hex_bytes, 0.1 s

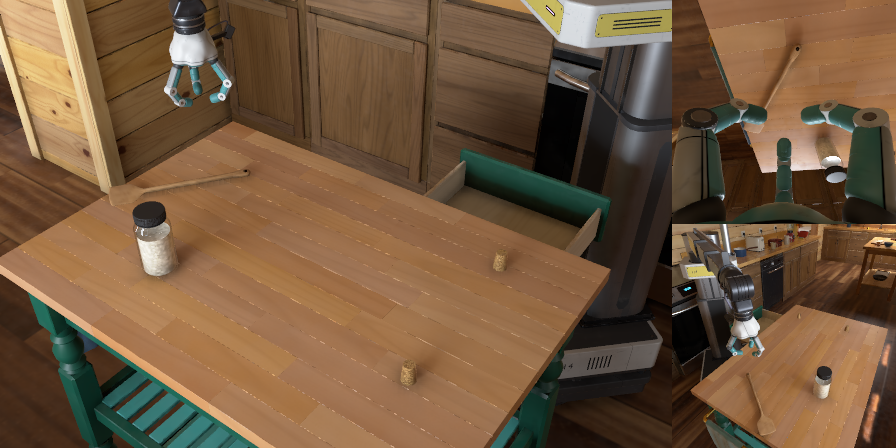R -284 694 1332, 0 100 0, 28 0 -96, 41, tips 0 -29 133, 25 14 133, -25 14 133. Camera 1791, -1 60 80, 100 2 0

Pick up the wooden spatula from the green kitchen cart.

7FF800880800800800B50800800800800800800800800800
